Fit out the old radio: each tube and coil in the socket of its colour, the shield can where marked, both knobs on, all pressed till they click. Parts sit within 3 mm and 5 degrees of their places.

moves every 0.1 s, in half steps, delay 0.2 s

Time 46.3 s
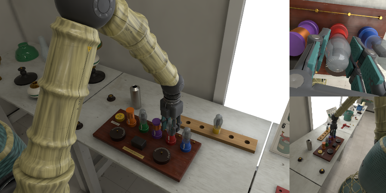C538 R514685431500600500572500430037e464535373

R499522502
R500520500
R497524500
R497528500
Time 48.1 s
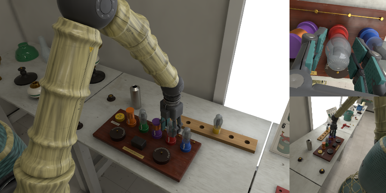C538 R514686431500600501572500430049e465535374

R500446500500496500500
R506426502500482500500
R517418511500468500500
R535430520499464502500
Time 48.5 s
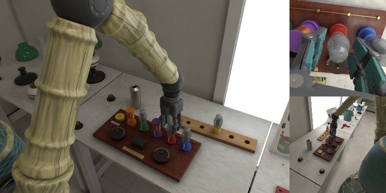C538 R514678431500600501573500432049e462531367

R550452530497464500500
R570482541500462500500
R586504546500458500500
R598518540500456500500
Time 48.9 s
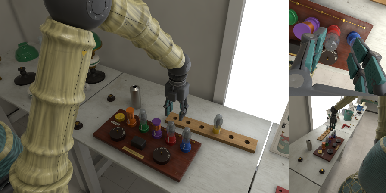C538 R523665436500600500589500454049e470533361

R603522531501454498500
R605522513501454498500
R607520498501454498500
R607522488503454500500
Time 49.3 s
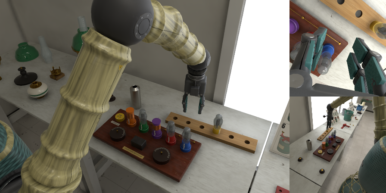C538 R544668444500600500599500486049e490544362

R599524482501456498500
R576526482501466498500
R550524489501476498500
R524514496501486498500
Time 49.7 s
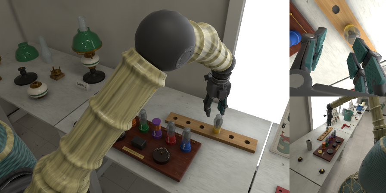C538 R566673441500600500598500519049e507555357

hold
hold
hold
R498500499
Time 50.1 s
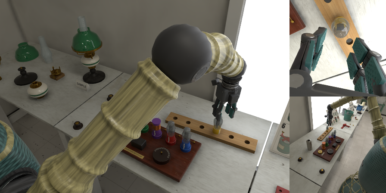C538 R571676440500600500596500527049e510558356

hold
R497508507
R491526524
R491546531
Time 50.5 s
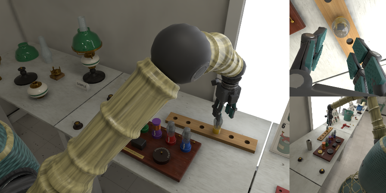C538 R571676440500600501596500527049e510558356

R493558525
R497556513
R497546503500500500500
R497534500
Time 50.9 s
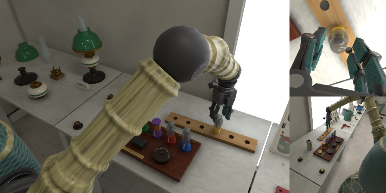C538 R569686445500600500596500527049e512563364

R497520500
R500510500500500500476
R500504500
hold
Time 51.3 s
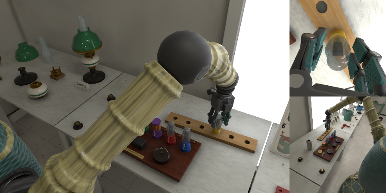C538 R569693445500600500596500527049e513565366

hold
hold
hold
R497476500500502500500
R493452502500504500500
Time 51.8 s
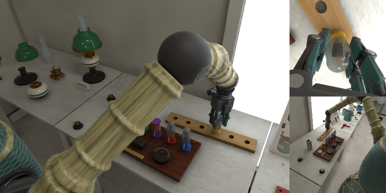C538 R569693445500600500596500527037e513565366

R477438510500510500500
R455444521500518500500
R431458535500524500500
R414470544498526499500
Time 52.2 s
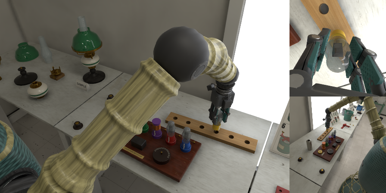C538 R566684447500600500598500522037e507559365

R403480548500528500500
R400488548499530502500
R400494545499530502500
R400498545500528500500
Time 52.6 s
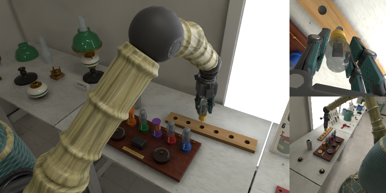C538 R548678456500600500600500501037e493551374

R397496543500528500500
R395496539502528501500
R394496533502528501500
R393498527499528502500
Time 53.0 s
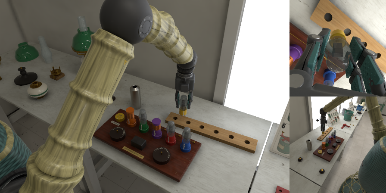C538 R526677465501600500598499480037e476546384

R392498523499530502500
R390496522500530500500
R389496516500528500500
R390498512499528502500
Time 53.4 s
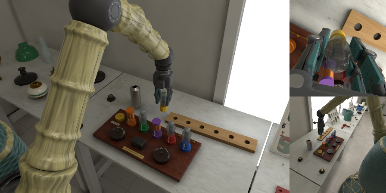C538 R503677471500600500591500458037e457542391

R390498509500528503500
R391498508500528503500
R391500508500528500500
R397504507500528500500e420496507
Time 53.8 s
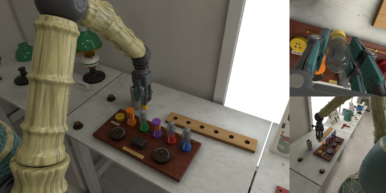C538 R479677474500600500580500440037e438539394

R417508505500522500500e455498502
R443510503500516503500e490498500
R473508502500508503500e506500499
Re508500499
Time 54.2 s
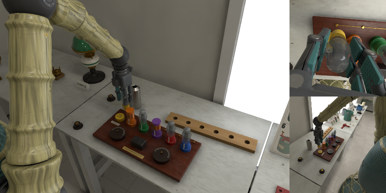C538 R459678476501600500568499426037e426538395

hold
R500498500
R498500499
R489504491
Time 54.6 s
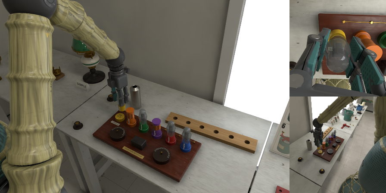C538 R457679476500600500566500425037e427538395

R481506482
R481512482e506496492
R486518486e525500494
R492520494e523502500
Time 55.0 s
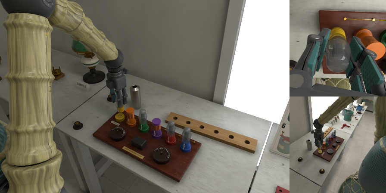C538 R454680473500600500566500425037e426537393

R497514497
R498510499
R498510499
R500508500
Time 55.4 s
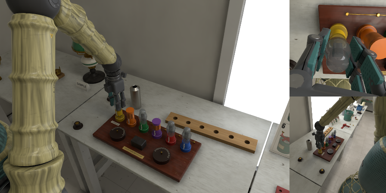C538 R453684472500600500566500425037e429538394

hold
hold
hold
R500510500
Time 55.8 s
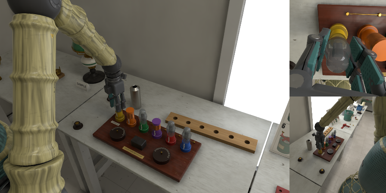C538 R453685472500600500566500425037e429538395

R500520500
R500522500
R500520500
R497524500
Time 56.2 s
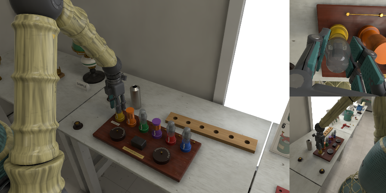C538 R453687472500600500566500425037e430539396

R497528500
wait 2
R498520499
R498510499
R498502499
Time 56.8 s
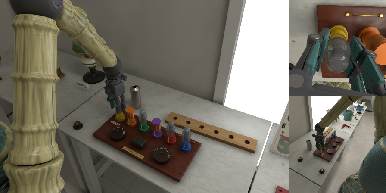C538 R453687472500600500566500425037e430540396

R498496499
R497494500
hold
hold
